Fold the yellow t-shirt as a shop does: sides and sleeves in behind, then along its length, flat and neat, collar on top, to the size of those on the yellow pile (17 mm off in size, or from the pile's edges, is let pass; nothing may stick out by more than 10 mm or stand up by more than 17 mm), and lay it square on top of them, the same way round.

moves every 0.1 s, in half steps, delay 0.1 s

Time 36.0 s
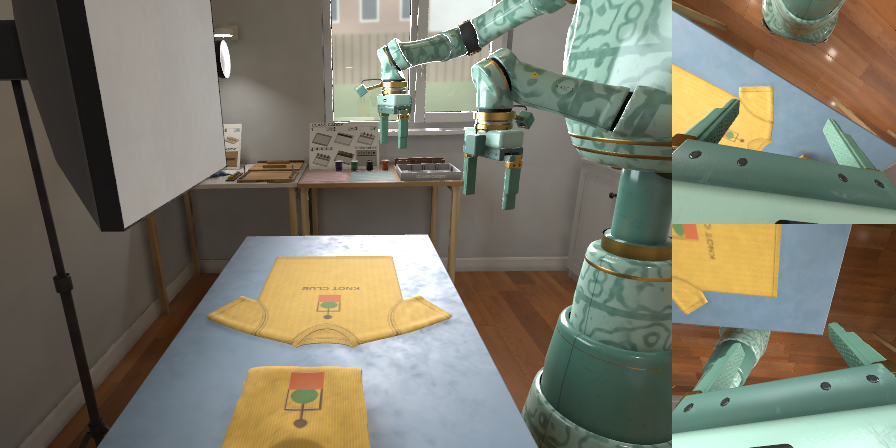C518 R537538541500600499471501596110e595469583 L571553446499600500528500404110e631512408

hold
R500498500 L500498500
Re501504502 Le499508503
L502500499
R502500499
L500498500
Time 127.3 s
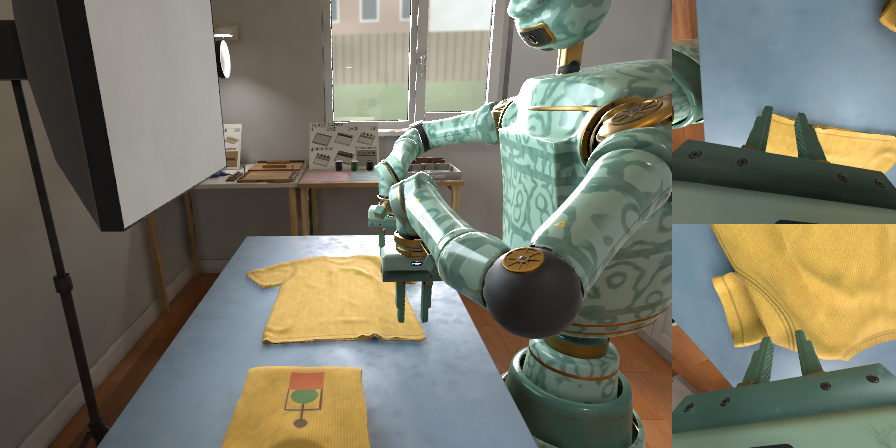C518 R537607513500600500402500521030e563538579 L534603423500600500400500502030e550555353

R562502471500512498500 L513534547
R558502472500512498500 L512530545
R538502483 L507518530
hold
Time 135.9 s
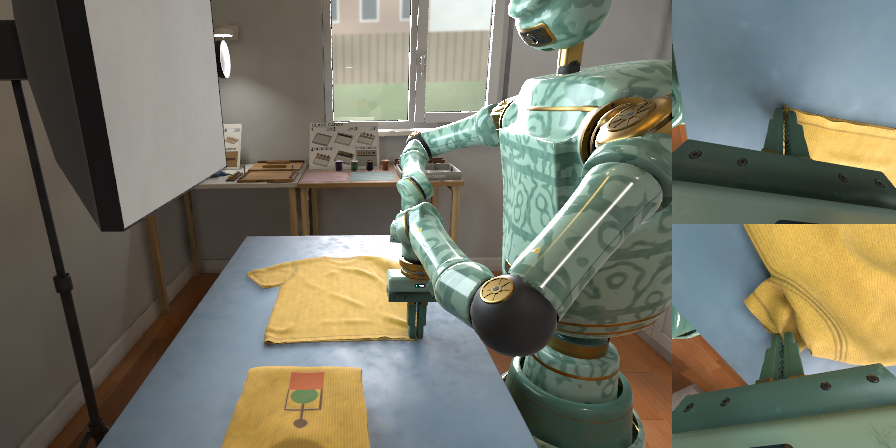C518 R547616508500600500404500528003e562544577 L538616432499600500400499503004e551565361

R512484500501504494495 L504486501500500498500
R512482500499506494500 L504484501
R516488503499506494500 L504490499
R522494504501506494500 L506496499
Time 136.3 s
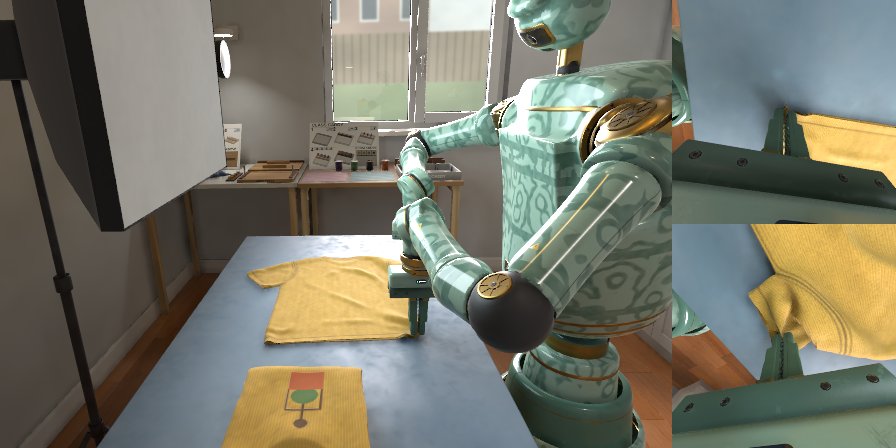C518 R550613508504600500405504532002e563542577 L539614432500600500400500503004e550563361

R524498503501508494500 L506498499
R524500503501508494500 L506500499
R524500503501508494500 L508500500
R524498503501506496500 L508500500e506506501
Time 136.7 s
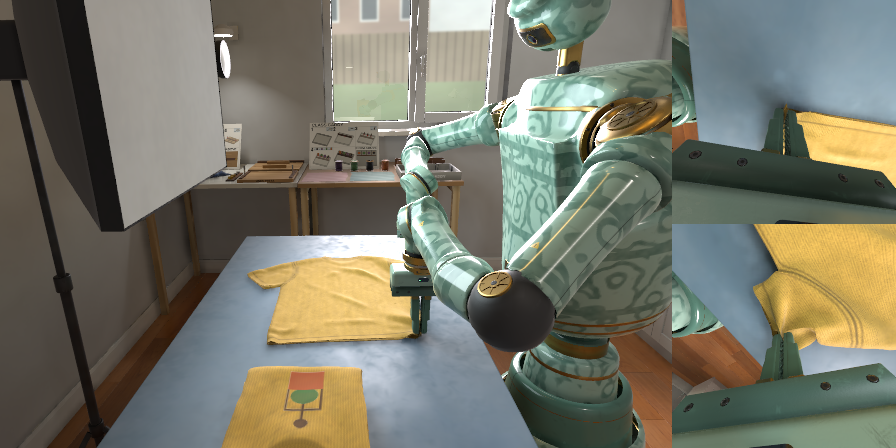C518 R554612509508600500407507536002e563542578 L539613432500600500400500503004e550563361

R524498503501506496500 L506500499
R522500502501508494500 L508500500
R522500504501508494500 L506498499
R524498504501508494500 L506498499
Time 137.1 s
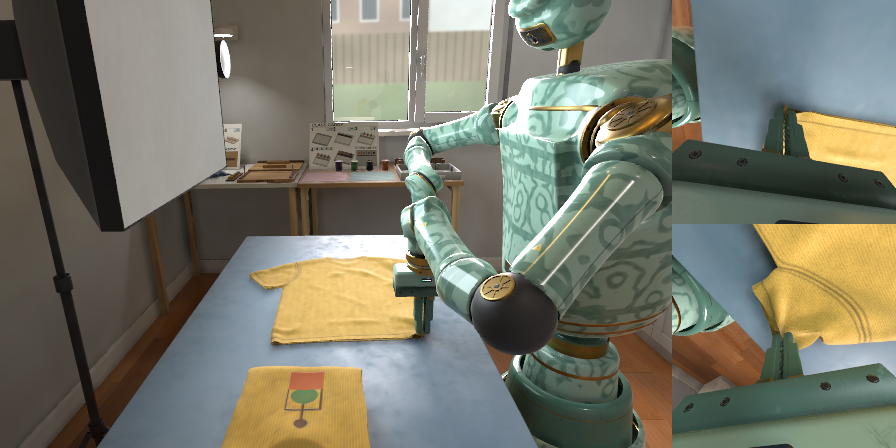C518 R559612509512599500410510542002e565542579 L541614432500600500400500503004e551564361

R524498503501508494500 L506498501
R524500501499508494500 L506500501
R524500503499506494500 L506500499
R522498504501506494500 L508500500
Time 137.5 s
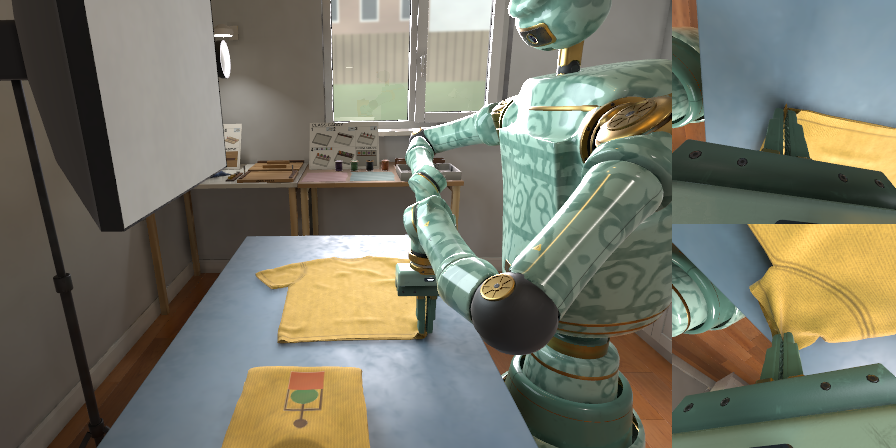C518 R564612510515599500412514546002e566542580 L542613432500600500400500503004e551564361

R514498503
hold
hold
hold
hold
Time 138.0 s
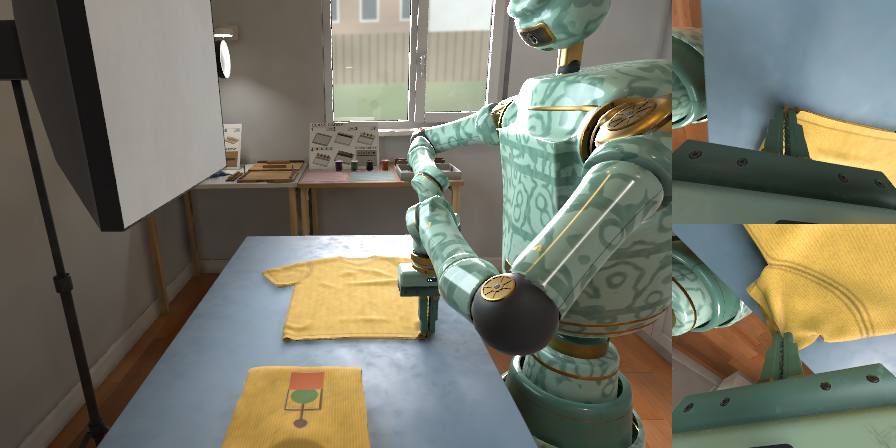C518 R566612510518598500414516548002e567542580 L543613432501600500400501503004e551564360

R500496500500502500500 L507496497
R498492500 L513494494
L516494493
R500494500 L515496495
R498482500498494498500 L509494498499498496500
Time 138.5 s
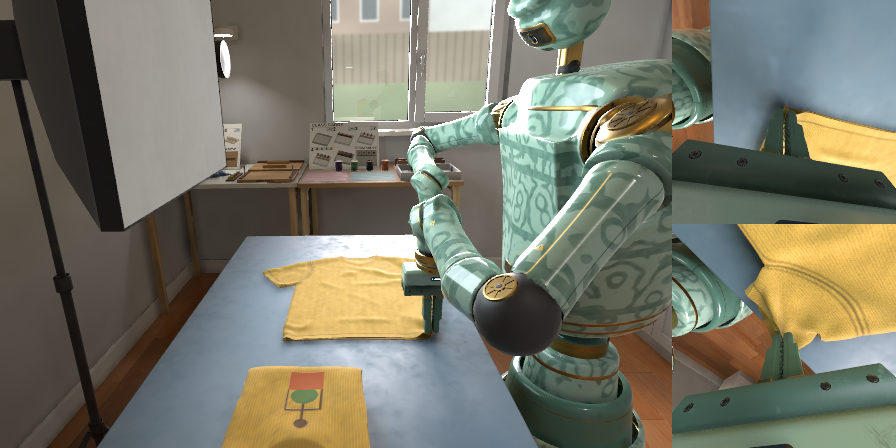C518 R566611510518598500414516549002e566541580 L546612431500600500400500503004e552563359

R494464499497488493500 L502488498498498491500
R490456500498484491500 L498486500498500487500
R485456501496484491500 L496486501500500488500
R482458501496484491500 L494486501500500488500
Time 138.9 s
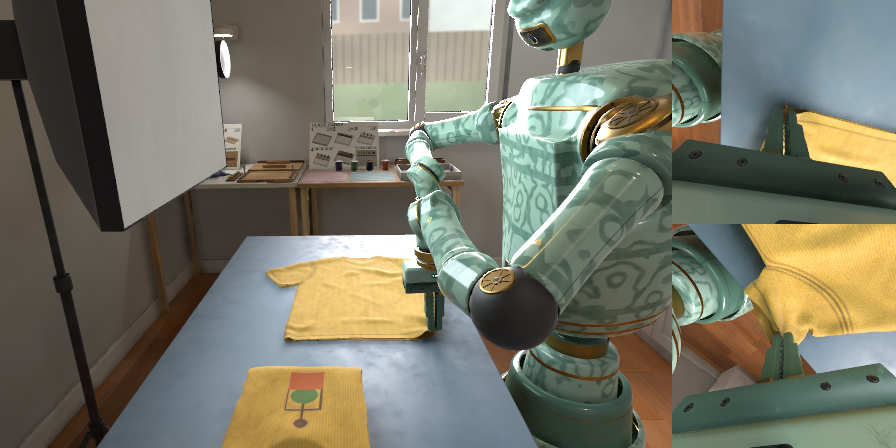C518 R564603510522598499411520541002e565536581 L546610431507600499400507502004e550561360

R478460500496484491500 L494486501500500488500
R474464499496484491500 L492486500500500488500
R469464500496484491500 L490488500500500488500
R465468502495484493500 L488488500500500488500
